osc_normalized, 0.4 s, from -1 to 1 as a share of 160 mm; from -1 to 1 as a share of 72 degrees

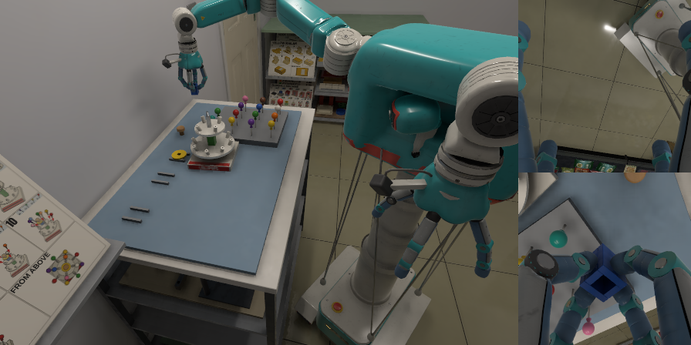R 262 -724 1056, 1 -6 -100, -71 -70 3, 17, tips 0 -16 122, 15 0 121, 0 14 122, -15 0 120. L 429 129 1125, 0 0 -100, 0 -100 0, 126, tips 0 73 123, 73 0 123, 0 -73 123, -73 0 123. Base. Camera 771 155 1473, -52 -57 -64, -72 70 -4

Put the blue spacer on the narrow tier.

[0.214, 0.526, 0.110, -0.001, 0.001, -0.047, 0.96, 0.000, 0.000, 0.000, 0.000, 0.000, 0.000, 0.000, 0.000, 0.000, 0.000, 0.000, 0.000, 0.000, 0.000, 0.000, 0.000, 0.000, 0.000, -1.00, 0.000, 0.000, 0.000, 0.000, 0.000, 0.000, 0.000, 0.000, 0.000, 0.000, 0.000, 0.000, 0.000, 0.000, 0.000]
